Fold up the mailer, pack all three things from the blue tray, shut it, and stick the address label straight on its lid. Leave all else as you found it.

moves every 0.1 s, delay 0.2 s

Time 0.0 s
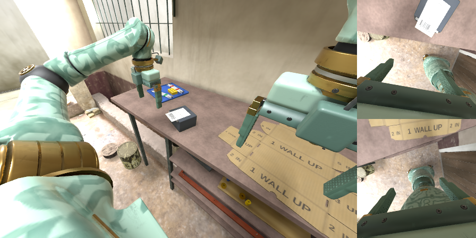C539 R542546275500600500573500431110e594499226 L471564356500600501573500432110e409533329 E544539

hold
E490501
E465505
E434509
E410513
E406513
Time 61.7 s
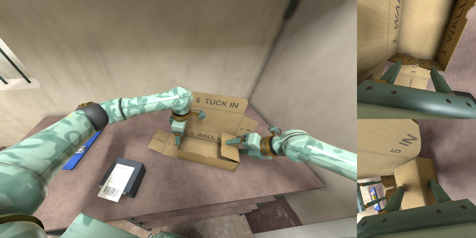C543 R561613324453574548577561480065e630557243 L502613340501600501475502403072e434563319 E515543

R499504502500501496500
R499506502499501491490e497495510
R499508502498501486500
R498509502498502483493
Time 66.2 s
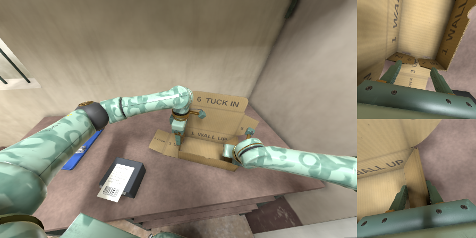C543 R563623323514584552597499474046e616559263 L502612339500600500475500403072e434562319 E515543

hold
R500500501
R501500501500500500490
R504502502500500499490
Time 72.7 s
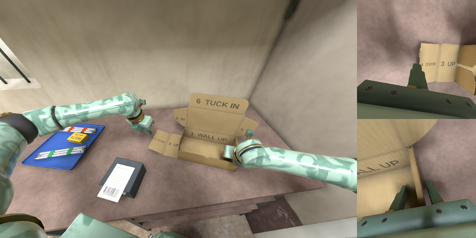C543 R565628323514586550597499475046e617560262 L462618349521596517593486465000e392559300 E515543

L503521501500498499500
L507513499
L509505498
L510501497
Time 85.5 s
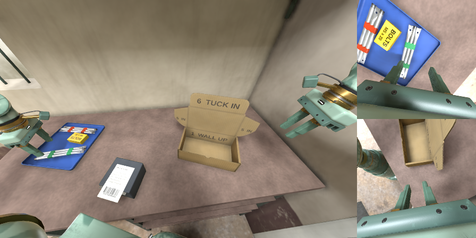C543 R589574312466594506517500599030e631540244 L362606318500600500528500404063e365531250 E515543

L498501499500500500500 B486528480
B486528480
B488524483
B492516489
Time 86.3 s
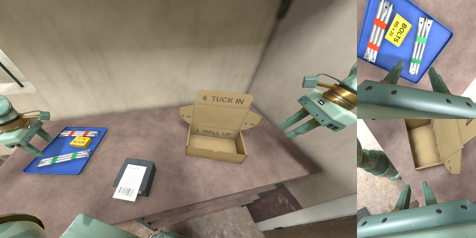C543 R589574312466594506517500598030e631541244 L362606318500600500528500404063e366531250 E516543

hold
R499499499
hold
hold
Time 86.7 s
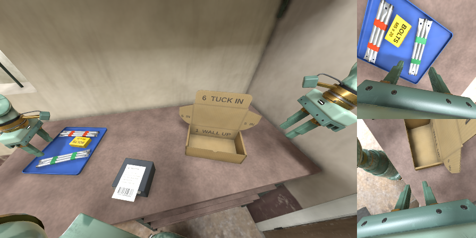C543 R589574312466594506517500599030e631540244 L362606318500600500528500404063e366531250 E516543

hold
L504514500
L508528500
L510536500
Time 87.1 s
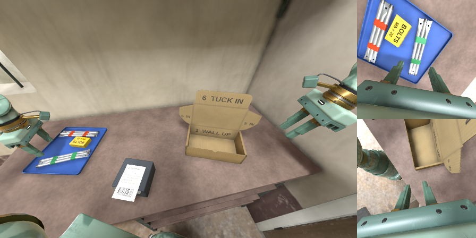C543 R589574312466594506517500599030e631540244 L362607319500600500528500404063e365531250 E515543

L510538500
L506532499
L502523499
L500517499
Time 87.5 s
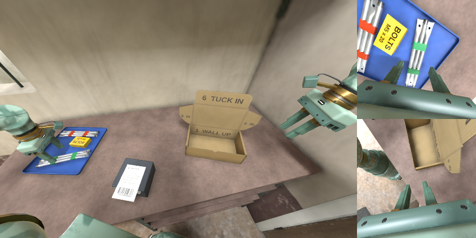C543 R589574312466594506517500598030e631540244 L366623319500600500528500404063e366535256 E515543

L501513500
L500507500
hold
hold
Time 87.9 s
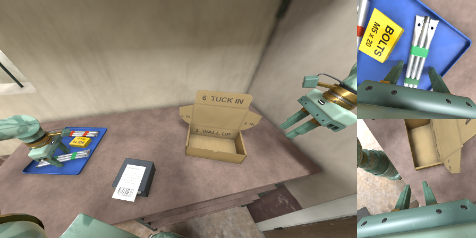C543 R589574312466594506517500598030e631540244 L367629319500600500528500404063e366536258 E515543

L500499499500500500494
hold
L500500500500500500494
hold
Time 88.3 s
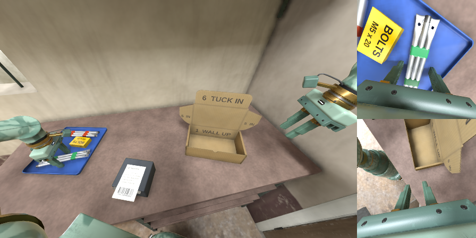C543 R589574312466594506517500598030e631540244 L367630319500600500528500404057e366536258 E515543

L500500500500500500494
hold
L500499500500500500494
hold
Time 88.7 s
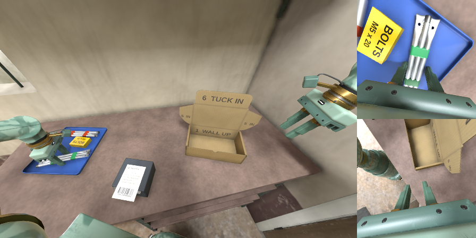C543 R589574312466594506517500599030e631540244 L367630319500600500528500404045e366537258 E515543

L500500500500500500494
L500500499
hold
hold
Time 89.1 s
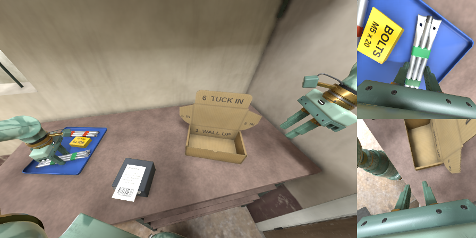C543 R589574312466594506517500599030e631540244 L366630319500600500528500404038e366537258 E515543

L500490500500500500494
L501479500
L506472502
L513469503
L524469507
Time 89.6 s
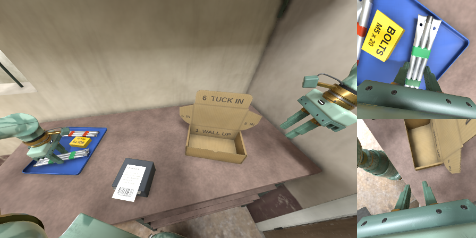C543 R589574312466594506517500599030e631540244 L367626319500600500528500404038e366535256 E515543

L534472511
L542477513500501499500
L544482513500503499500
L545488513500505499500
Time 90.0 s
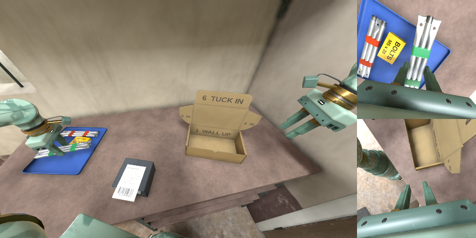C543 R589574312466594506517500599030e631540244 L379612323499600500528500404038e366534257 E515543

L547494513501507500500
L548496514501508500500
L548496514500508499500
L549497513500507499500
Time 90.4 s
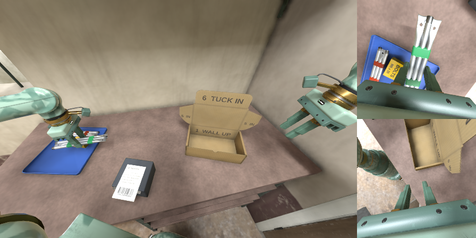C543 R589574312466594506517500599030e631540244 L399608329499600501520501402038e368539267 E515543

L548497514501507500500
L548496514501508500500e518513535
L548496513501508500500e521511535
L547495514501508500500e524513534
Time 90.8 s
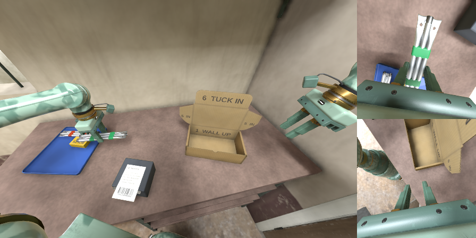C543 R589574312466594506517500598030e631540244 L417606334500600502510502401038e372546278 E515543

L548497513501508499500
L548497513501508499500
L547496513501508500500
L548496514501507500500
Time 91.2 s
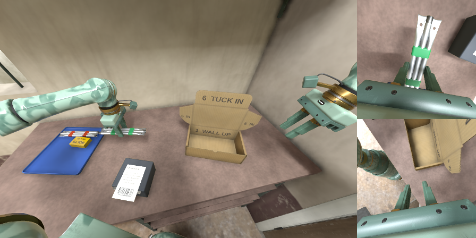C543 R589574312466594506517500599030e631541244 L438605341500600503498503400038e383551293 E515543

L548496513501507500500
L548497508501506500500
L548498503501504499500
L549499498501502499500
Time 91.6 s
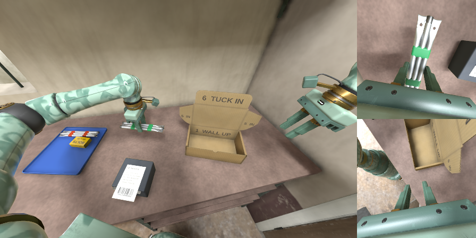C543 R589574312466594506517500598030e631541244 L459604347500600503487503401038e399555307 E515543

L548500494
L549499492
L549500492
L548500492
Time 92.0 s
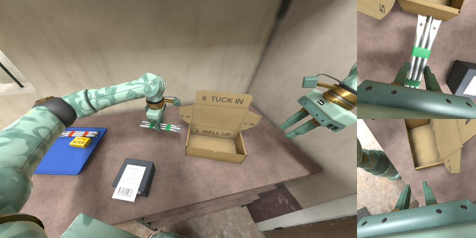C543 R589574312466594506517500599030e631541244 L483604347501600504483504402038e420556317 E515543

L548500492
L549500492
L549500492
L549500492
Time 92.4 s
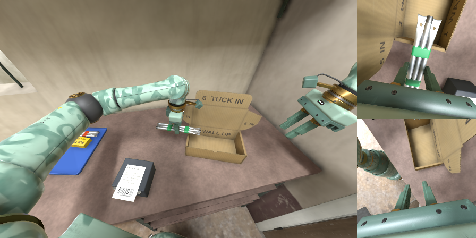C543 R589574312466594506517500599030e631541244 L502605345501600504483504402038e434555320 E515543

L549499492
L549500492
L547500492
L540500493
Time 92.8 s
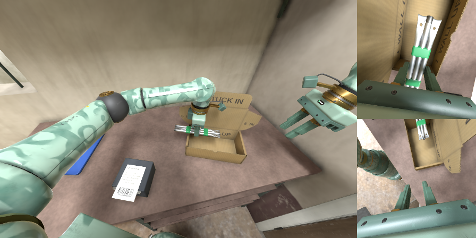C543 R589574312466594506517500599030e631540244 L526605341501600504483504402038e460554319 E515543

L531499495
L516499498
L504499500
L499499500500501500500
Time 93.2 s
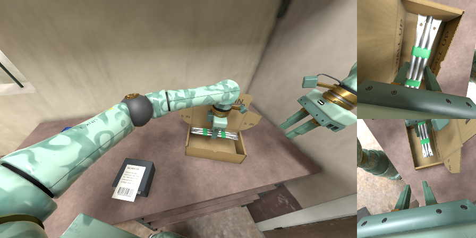C543 R589574312466594506517500598030e631541244 L542605339501600504483504402038e474554314 E515543

hold
hold
L500513500
L499528500
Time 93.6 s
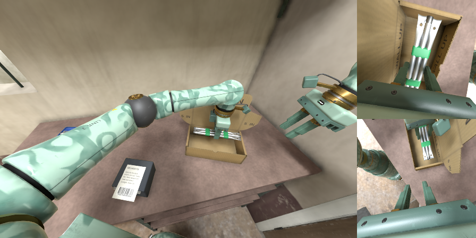C543 R589574312466594506517500599030e631541244 L543605339501600504482504402038e474554314 E516543

L499539500
L500541500
L500534500
L500525500501499499510
